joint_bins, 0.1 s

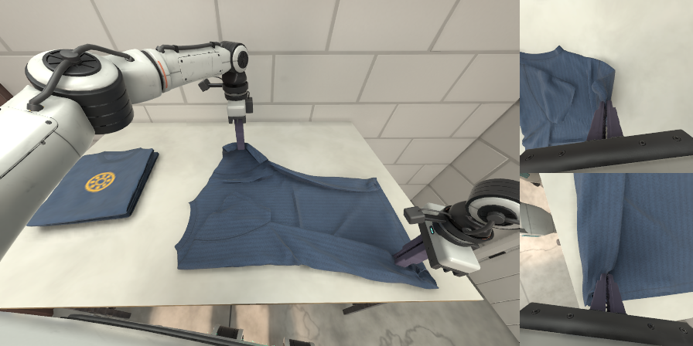R joints 99 75 -116 123 -98 74 -30, 354 -334 19, 0 0 -100, 98 -21 0, 3. L joints 101 9 -111 41 112 -87 -49, 626 145 138, 0 0 -100, 98 21 0, 4. Torso joints 332. Base. Head 8 46. Camera 150 11 502, 69 10 -72, 14 -99 0

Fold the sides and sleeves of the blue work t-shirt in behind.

129 128 129 128 129 129 126 10 128 128 128 128 128 128 128 0 128 128 128 128 128 128
